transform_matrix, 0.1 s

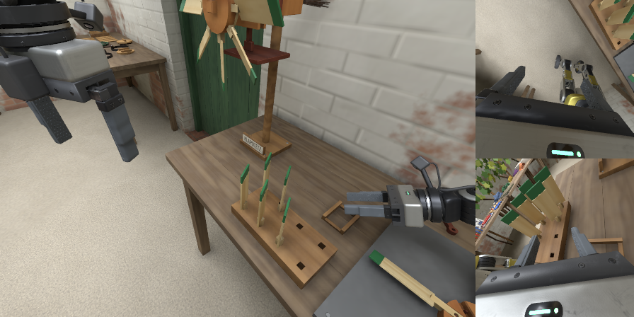R 515 -115 141, 5 91 -40, 92 -21 -34, 64. L 277 293 376, 0 0 -100, 0 -100 0, 110. Base. Camera 120 29 540, 73 26 -63, 34 -94 0
right matrix: 0.399 0.916 0.054 0.515 0.352 -0.207 0.913 -0.115 0.847 -0.345 -0.405 0.141; gripper: 0.064
left matrix: 1.000 -0.001 0.000 0.277 -0.001 -1.000 0.001 0.293 0.000 -0.001 -1.000 0.376; gripper: 0.110
base: 0.000 0.000 0.000

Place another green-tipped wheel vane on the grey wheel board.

right matrix: 0.190 0.980 0.057 0.519 0.308 -0.115 0.944 -0.064 0.932 -0.162 -0.324 0.145
left matrix: 1.000 -0.001 0.001 0.277 -0.001 -1.000 0.000 0.294 0.001 0.000 -1.000 0.376
